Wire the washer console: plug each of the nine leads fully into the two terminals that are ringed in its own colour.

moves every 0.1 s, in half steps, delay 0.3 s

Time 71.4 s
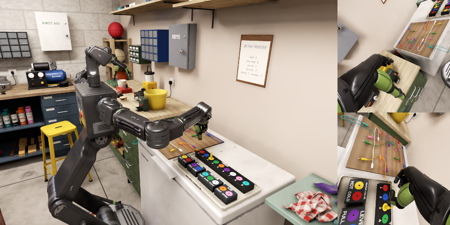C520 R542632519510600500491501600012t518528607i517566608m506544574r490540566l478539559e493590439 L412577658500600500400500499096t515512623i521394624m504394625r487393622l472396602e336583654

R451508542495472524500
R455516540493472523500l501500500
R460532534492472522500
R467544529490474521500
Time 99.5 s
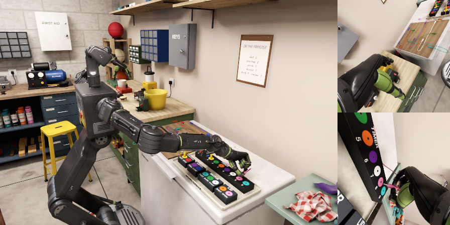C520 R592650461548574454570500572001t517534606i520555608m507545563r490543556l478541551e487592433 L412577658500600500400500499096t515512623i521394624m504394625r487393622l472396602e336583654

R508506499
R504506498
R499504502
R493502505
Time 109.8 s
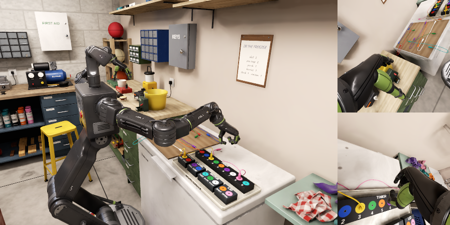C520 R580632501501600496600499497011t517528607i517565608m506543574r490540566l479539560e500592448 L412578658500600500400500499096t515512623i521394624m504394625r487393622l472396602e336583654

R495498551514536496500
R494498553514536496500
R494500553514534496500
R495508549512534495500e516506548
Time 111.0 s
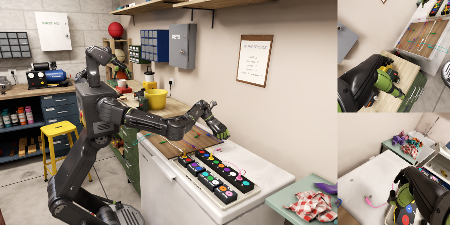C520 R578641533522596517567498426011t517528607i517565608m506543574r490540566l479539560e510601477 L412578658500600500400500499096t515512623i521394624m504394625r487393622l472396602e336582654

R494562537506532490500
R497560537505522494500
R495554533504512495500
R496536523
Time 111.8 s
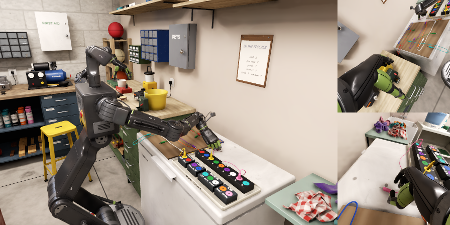C520 R577664547540591514534499406011t517528607i517565608m506543574r490540566l479539560e508614500 L412578659500600500400500499096t515512623i521394624m504394625r487393622l472396602e336582654

hold
hold
R503502500
R509506502500498500500
R511512502500496500500
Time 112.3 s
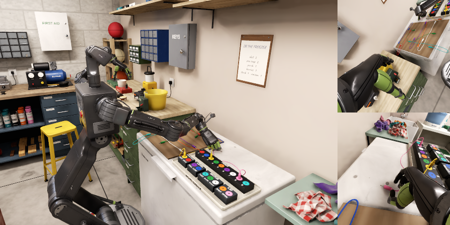C520 R577665548540591514535500406011t517528607i517565608m506543574r490540566l479539560e508614501 L412578658500600500400500499096t515512623i521394624m504394625r487393622l472396602e336582654

R511516502
R506516500
R503514500
R500510497
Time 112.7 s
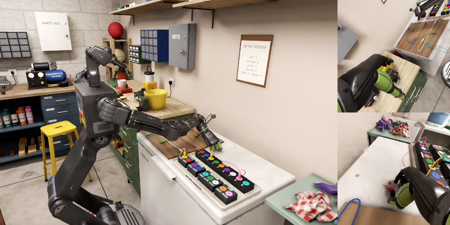C520 R579668549539591515536499407011t517528607i517565608m506543574r490540566l479539560e507614503 L412578659500600500400500499096t515512623i521394624m504394625r487393622l472396602e336582654

R500506497
hold
hold
hold
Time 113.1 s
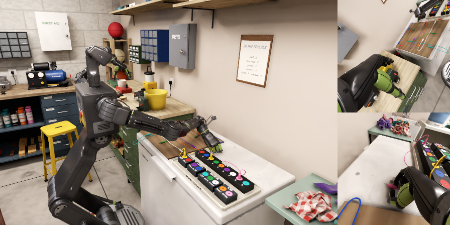C520 R579670549540591515536500407011t518528606i517565608m506543574r490540566l479539560e506616505 L412578659500600500400500499096t515512623i521394624m504394625r487393622l472396602e336582654

R498500496t500504500i501495500
R498496496
R498496496t500504500i501495500
Rt500503500i500495500
Ri500495500
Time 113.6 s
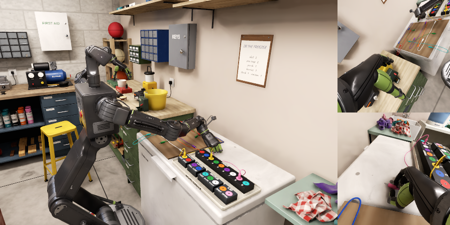C520 R579670550539591515536500407010t518529606i518564608m506543574r490540566l479539560e506616505 L412578659500600500400500499096t515512623i521394624m504394625r487393622l472396602e336582654

Rt500498500i500495500
Rt500499500i500499499
Rt500503498i501497497m500501498r500500499l500501498
Rt501507497i501495497m500500497r500500497l500500497
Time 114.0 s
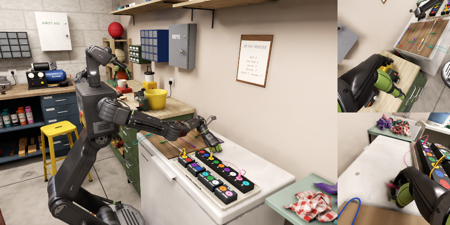C520 R579670549539591515536500407002t518533606i518558608m506543574r490540566l479539560e507616504 L412578658500600500400500499096t515512623i521394624m504394625r487393622l472396602e336582654

Rt501507497i501494497m500500497
Rt500507497i501493497m500500497r500500497l501500497
Ri501492496m500500497r500500497
Rt501507497m500500497r500500497l501501498
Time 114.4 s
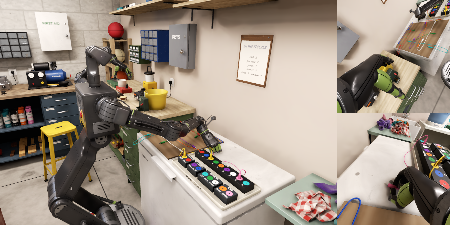C520 R579670549539591515536499407001t518534606i519556607m506544573r490540565l479539558e507616504 L412578659500600500400500499096t515512623i521394624m504394625r487393622l472396602e336582654

R498498496m500500497r500500497l500500498
Rm500500497r500500497l500500498
hold
R500498497m500500497r499501498l500501498
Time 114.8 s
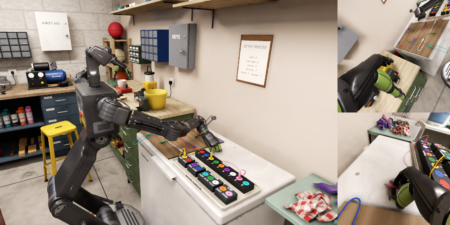C520 R579670549539591515536499407000t517534606i519556608m506543569r491540561l479539555e507616504 L412578658500600500400500499096t515512623i521394624m504394625r487393622l472396602e336582654

hold
R500484497500498500500
R500460494m500501498r500501499l500501499
R499436480498492506500e517468468
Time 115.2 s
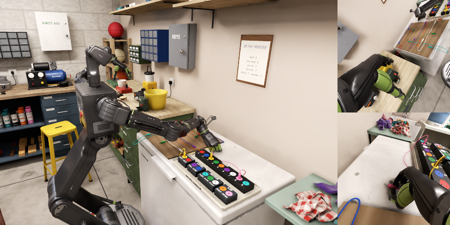C520 R579670549539591515536499407000t518534606i519556608m507544566r490540558l479540553e507616504 L412578658500600500400500499096t515512623i521394624m504394625r487393622l472396602e336582654

R499420462492482512500e520454440
R499414446488474516500m500501500r500501499l500501499
R500416439489470519500
R500420439489470519500
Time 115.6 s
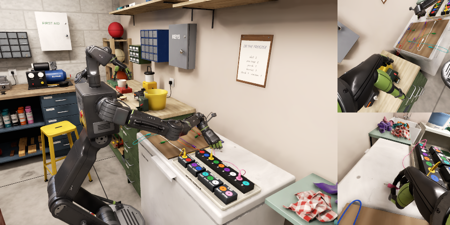C520 R579662548538591515539499408001t518534606i519556608m507544563r490541557l478541552e508612500 L412578659500600500400500499096t515512623i521394624m504394625r487393622l472396602e336582654

R498422441489470519500
R498430438487470518500
R498442429486470517500
R497460421484472515500
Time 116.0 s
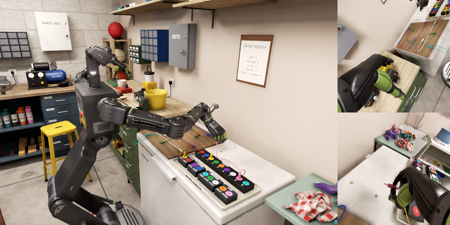C520 R578644535523596513558498418001t518534606i519556608m507545563r490542556l478542551e511602485 L412578658500600500400500499096t515512623i521394624m504394625r487393622l472396602e336582654

R496480412483472514500
R495492405482470511500e479484429
R493496404482470511500e473482427
R493498404481470510500
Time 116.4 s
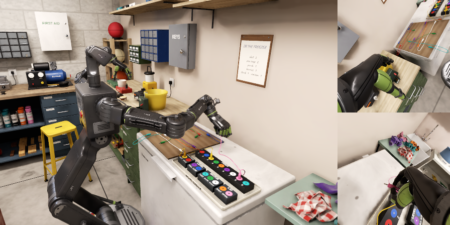C520 R577632520508600506575498434001t518534606i519556608m507545563r490542556l478542551e510595471 L412578658500600500400500499096t515512623i521394624m504394625r487393622l472396602e336582654

R493498404481470510500
R492500406481470510500
R493498407479470509500
R492498406479470509500
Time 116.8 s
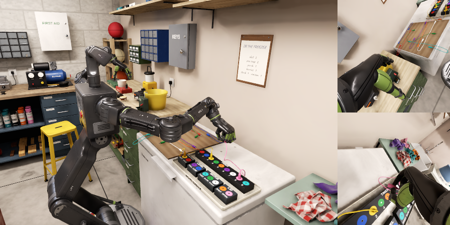C520 R576631499500600493588497453001t518534606i519556608m507545563r490542556l478542551e504592456 L412578658500600500400500499096t515512623i521394624m504394625r487393622l472396602e336583654

R492498406481470507500
R490498404479470503500
R490498404479470500500
R490498404479470500500
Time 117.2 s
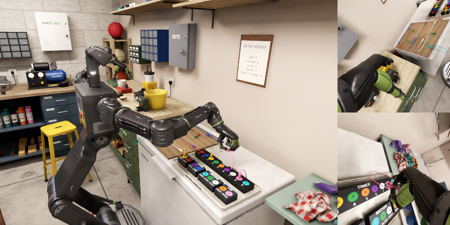C520 R575631478496597477597498474001t518534606i519556608m507545563r490542556l478542551e496590443 L412578658500600500400500499096t515512623i521394624m504394625r487393622l472396602e336582654

R489500406479472500500
R489504411479472500500
R491514418479470500500
R492534433480472499500
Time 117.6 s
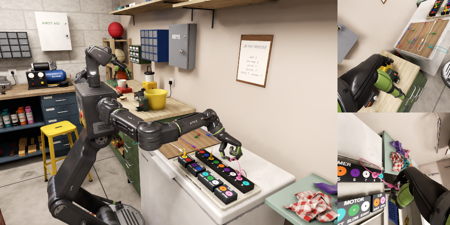C520 R573631456502592461600497497001t518534606i519556608m507545563r490542556l478542551e485588431 L412577658500600500400500499096t515512623i521394624m504394625r487393622l472396602e336582654

R493560449483476498500
R493568468489482498500
R496556480494492498500
R499540489498498499500
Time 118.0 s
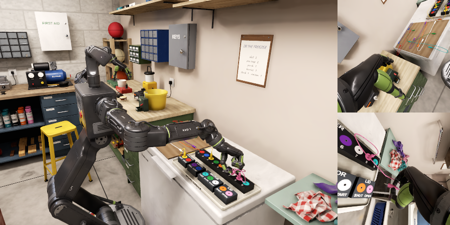C520 R572635438512585449598498519001t518534606i519556608m507545563r490542556l478542551e475585424 L412577658500600500400500499096t515512623i521394624m504394625r487393622l472396602e336582654

R501524496
R498510499
R498502499
hold
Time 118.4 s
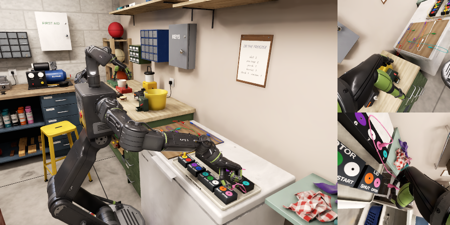C520 R571648433517582445596498527001t518534606i519556608m507545563r490542556l478542551e473584423 L412577658500600500400500499096t515512623i521394624m504394625r487393622l472396602e336582654

hold
hold
hold
R500498503
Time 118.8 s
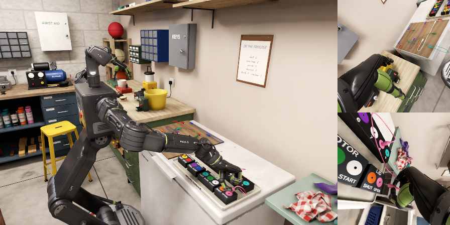C520 R571649432517582445596498527001t518534606i519556608m507545563r490542556l478542551e474585423 L412577658500600500400500499096t515512623i521394624m504394625r487393622l472396602e336582654

hold
R500496503
hold
hold
hold
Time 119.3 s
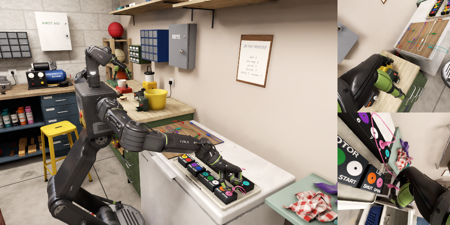C520 R571650433517582445596498527001t518534606i519556608m507545563r490542556l478542551e474585423 L412577658500600500400500499096t515512623i521394624m504394625r487393622l472396602e336582654

hold
R493502508
R487506512
R489506509t500507497r500501500
R496506502
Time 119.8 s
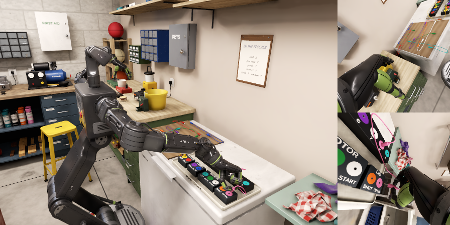C520 R571649433517582445596498527001t518534606i519556608m507545563r490542556l478542551e474585423 L412577658500600500400500499096t515512623i521394624m504394625r487393622l472396602e336582654

R501508498
R507508495
R507508495
R505508497
